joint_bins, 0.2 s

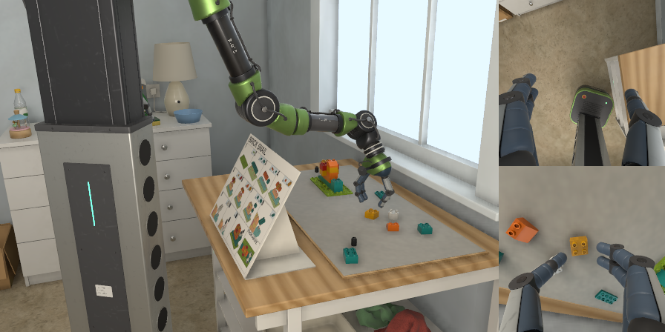R joints 56 15 66 -34 -68 -107, 316 -653 67, 4 8 -100, 49 86 9, 44, tips 0 -31 145, 12 30 147, -12 30 147. L joints 8 -2 122 37 -104 103, 475 220 281, 19 10 -98, 19 -98 -6, 126, tips 0 75 145, 12 -74 147, -12 -74 147. Torso joints 757. Base. Camera -1126 -646 634, 92 24 -30, 24 -97 -4

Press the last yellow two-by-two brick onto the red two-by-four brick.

128 128 128 128 128 128 89 128 128 128 128 128 128 128 128 128 128 128 128 128 128 128 255 128 128 128 128 128 128 128 128 128 128 128 128 128
